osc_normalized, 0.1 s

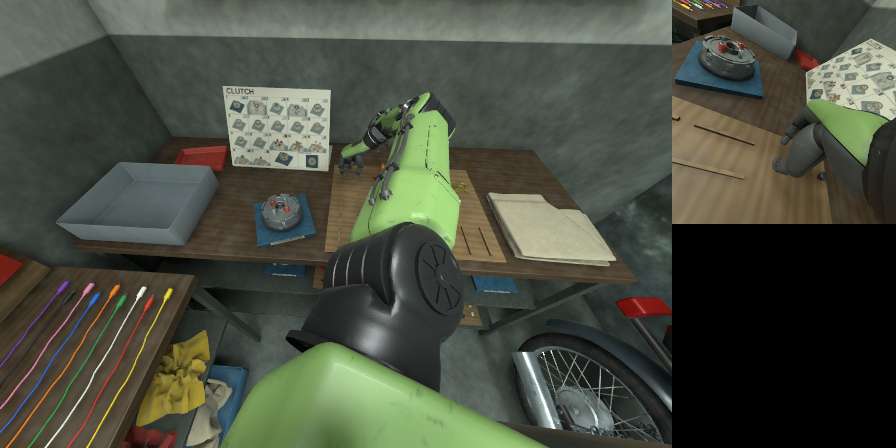R 300 -692 75, -1 9 -100, 99 16 1, 14, tips 15 27 124, 15 67 126, 6 43 74, -10 40 66. Base. Head -66 52. Camera 80 -69 620, 25 -56 -79, -91 -41 0

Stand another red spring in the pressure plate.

[-0.078, -0.077, -0.016, -0.002, 0.009, -0.124, 0.71, 0.000, 0.000, 0.000, 0.000, 0.000, 0.000, 0.000, 0.000, 0.000, 0.000, 0.000, 0.000, 0.000, 0.000, 0.000, 0.000, 0.000]
